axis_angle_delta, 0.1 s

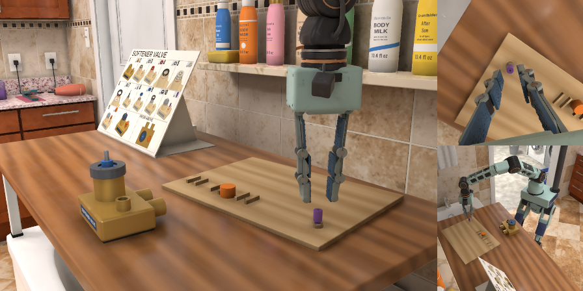R 564 -284 76, 1 0 -100, -53 85 0, 28. Base. Camera -39 -463 302, 83 49 -25, 50 -86 -2

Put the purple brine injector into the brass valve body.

position: 0.0 0.0 -0.2; rotation: -0.55 -0.65 -0.52 0.1
base: 0.0 0.0 0.0
